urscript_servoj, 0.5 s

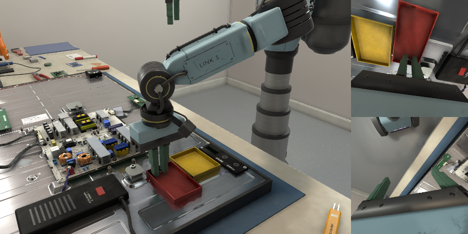R joints 105 -1 -85 76 -76 98 -101, 414 81 1103, 0 0 -100, 0 100 0, 110. L joints 86 84 -110 64 102 -67 -67, 327 688 851, 1 -1 -100, 70 71 0, 12. Torso joints 282. Camera 170 1226 1245, 19 -88 -43, -98 -20 -3
servoj([1.8307, -0.0221, -1.4895, 1.3328, -1.3336, 1.7024, -1.7602]) # right
rq_move(0) # right
servoj([1.4939, 1.4714, -1.9213, 1.1163, 1.7744, -1.1777, -1.1733]) # left
rq_move(226) # left
set_torso([0.282])

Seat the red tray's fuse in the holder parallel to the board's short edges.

servoj([1.4926, 1.4837, -1.9209, 1.1321, 1.7691, -1.1762, -1.1685]) # left
